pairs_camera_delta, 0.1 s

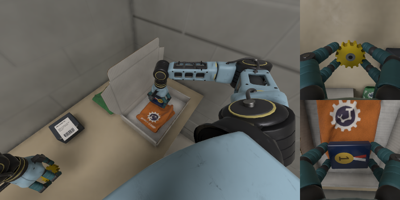R 51 3 679, 0 59 81, -82 -46 33, 70, tips 18 -44 131, 19 42 131, -19 42 131, -19 -44 131. L -375 272 436, -1 58 81, -78 -51 35, 39, tips 19 29 130, 19 -27 130, -19 -27 130, -19 29 131. Base. Head -34 54. Camera 670, 0 -58 -81

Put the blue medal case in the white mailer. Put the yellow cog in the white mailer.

R: position x=+19 y=-40 z=+29 rotation rx=+0.4 ry=+1.2 rz=+1.6 grip=-15 thumb thumb_x=+0 thumb_y=+7 thumb_z=+0 index index_x=+0 index_y=-12 index_z=-1 middle middle_x=+0 middle_y=-15 middle_z=-1 ring ring_x=+0 ring_y=+14 ring_z=-1 | L: position x=+53 y=+0 z=-4 rotation rx=-0.1 ry=+0.5 rz=-0.3 grip=-15 thumb thumb_x=+0 thumb_y=-5 thumb_z=-1 index index_x=+0 index_y=+11 index_z=-3 middle middle_x=+0 middle_y=+11 middle_z=-3 ring ring_x=+0 ring_y=-14 ring_z=-3 | base forward=+0 left=+0 turn_left=+0.0
